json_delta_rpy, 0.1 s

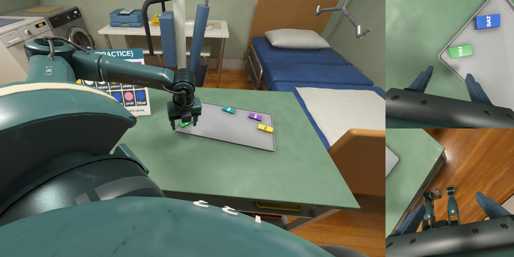R 375 -180 345, 0 0 -100, 0 -100 0, 110. L 367 384 62, 11 17 -98, 86 -51 1, 71. Base. Head 45 47. Camera 86 56 500, 48 48 -73, 71 -71 0

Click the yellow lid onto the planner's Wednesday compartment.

{"left": {"position": {"x": 17.0, "y": -16.4, "z": 0.0}, "rotation": {"roll": -0.1, "pitch": -0.1, "yaw": -2.8}}}
